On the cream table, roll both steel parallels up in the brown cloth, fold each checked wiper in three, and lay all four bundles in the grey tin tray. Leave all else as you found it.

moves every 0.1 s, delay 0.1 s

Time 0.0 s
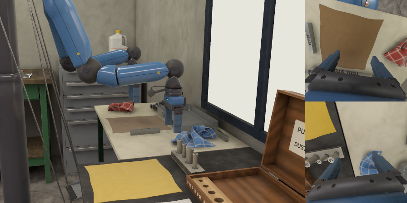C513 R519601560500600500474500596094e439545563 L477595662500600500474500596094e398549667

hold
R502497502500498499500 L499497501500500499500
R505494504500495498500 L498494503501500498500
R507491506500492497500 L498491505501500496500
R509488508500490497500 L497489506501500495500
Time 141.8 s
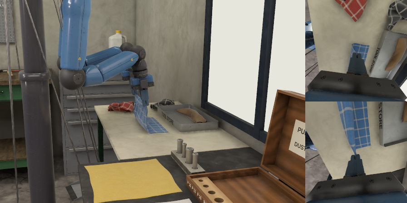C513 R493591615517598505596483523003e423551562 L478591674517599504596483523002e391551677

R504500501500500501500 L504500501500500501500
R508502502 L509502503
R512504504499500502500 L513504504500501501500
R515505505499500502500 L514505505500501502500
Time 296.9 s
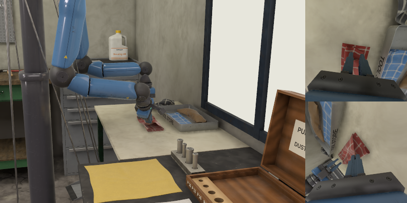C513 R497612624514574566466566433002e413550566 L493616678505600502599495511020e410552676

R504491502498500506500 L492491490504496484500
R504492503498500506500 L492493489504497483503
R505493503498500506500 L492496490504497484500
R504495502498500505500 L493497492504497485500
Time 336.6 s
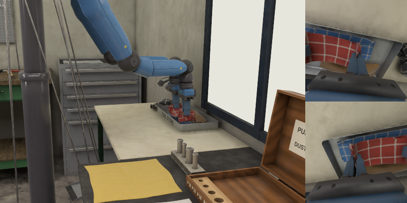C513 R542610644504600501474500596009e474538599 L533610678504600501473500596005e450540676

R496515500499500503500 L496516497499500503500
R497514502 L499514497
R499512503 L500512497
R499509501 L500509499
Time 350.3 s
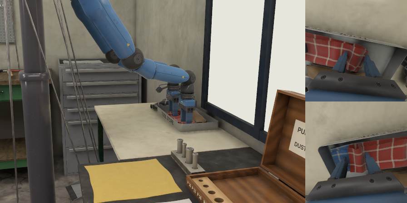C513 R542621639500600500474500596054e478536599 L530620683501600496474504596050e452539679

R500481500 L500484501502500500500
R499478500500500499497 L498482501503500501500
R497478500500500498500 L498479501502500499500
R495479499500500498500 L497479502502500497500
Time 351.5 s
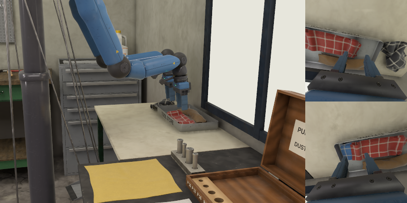C513 R537600638510599502474500596051e465544592 L526600686510599503474500596050e441545678

hold
hold
R501502501500500501460 L501503498500500501460
R502506502499500502460 L503506497499500502460
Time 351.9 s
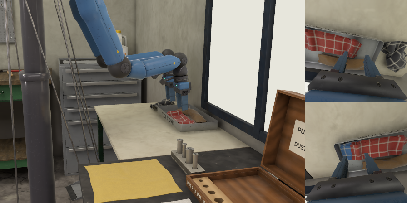C513 R537600638510599502474500596051e465544592 L526600686510599503474500596050e441545678

R504509504499500503460 L505508496499500503460
R504510505499500504500 L505511496499500504500
R504511505499500504500 L504512495498500504500
R504512505499500504469 L504512495498500504469
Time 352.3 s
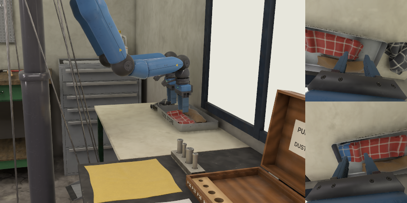C513 R538604640505600501474501596040e469542595 L528604684505600502474500596040e445543678

R504511504500500503500 L504511497499500503500
R503511502500500502489 L503511498500500502489
R502511501 L502511499
R503511501 L501511500
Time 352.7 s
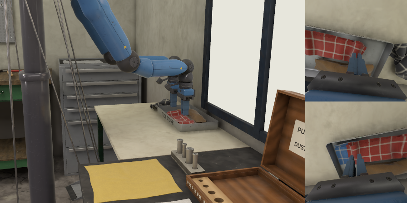C513 R540609641500600500474500596010e474538598 L530609683500600500474500596000e450540678

R502511501 L501511501
R501510501 L501510502
R501507500 L501508502
R501505499 L500506501
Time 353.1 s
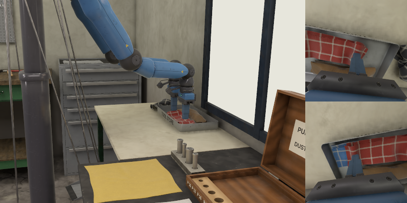C513 R541614642500600500474500596000e476537599 L530614683500600500474500596000e452539678

R500505498 L499505502
R500504497 L498504503
R501504496 L499503503
R501504497 L499504503
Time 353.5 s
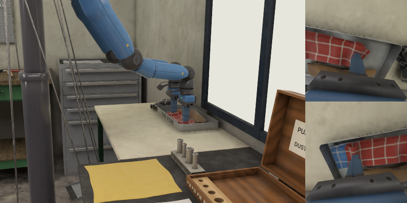C513 R542616641500600500474500596000e477537599 L530617684500600500474500596000e453539679

R501503497 L499504503
R501503497 L499504502
R500504497 L499503502
R501503497 L499503502
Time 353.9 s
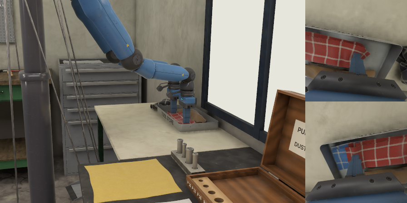C513 R542618640500600500474500596000e477537599 L530618685500600500474500596000e453539679

R501503497 L499504502
R501503498
R500503499 L500501501
hold
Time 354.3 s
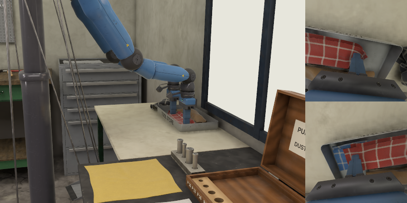C513 R542619638500600500474500596000e477536598 L530620686500600500474500596000e453539679

hold
hold
R500491500500500500510 L500491500499500500510
R500482501500500500516 L499482501499500500516
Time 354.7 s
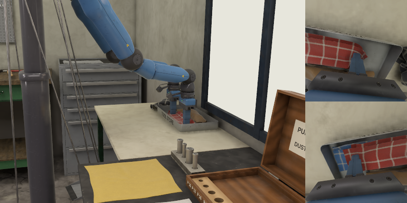C513 R542620638500600500474500596000e477537598 L530620686500600500474500596000e453539680

R498477501 L498477502500501500500
R496475501500499499500 L496474503501502499500
R491475503500497496500 L489472509502505496500
R486475504501494494500 L482473515503508492500
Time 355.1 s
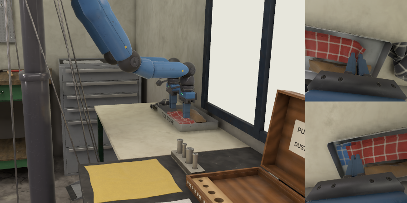C513 R542610639501600500473500596009e474539597 L529610687501600500475500597016e449541680

R481478505502491492500 L477476519504510490500
R480481506502491491506 L474480521504511490506
R480485507501490493500 L474486522505512492500
R481489507500489494500 L475492523506513494500
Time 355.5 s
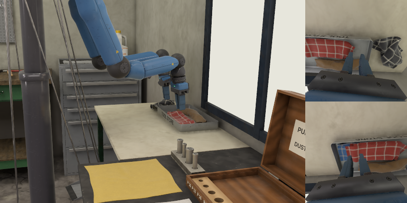C513 R535601641511599503464501593022e462545592 L521600694513599503487499599022e432548680

R481492507499489494500 L476495525506513495500
R481493507499489494500 L476495525505513495500
R481493508499490495500 L476496524505512495500
R482493507499490495500 L477497523505511496500
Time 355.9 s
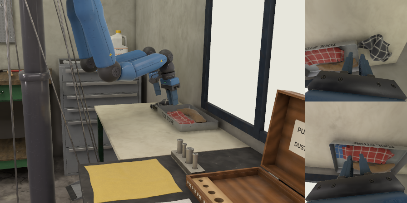C513 R526596645521598505447507585022e454548589 L509596706525596507509490599022e418551679

R486495505500492496500 L481497519504509497500
R490497504500494497500 L487498513503507497500
R495499502 L493499507
R499499501
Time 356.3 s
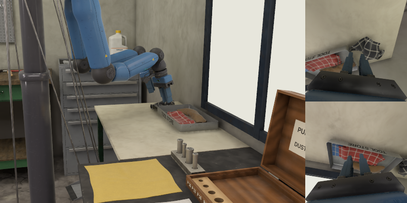C513 R520594647526596507439511578022e449550587 L502595714532594508521485596022e410552678

hold
hold
L500502499502502499504
L499503498505504498500
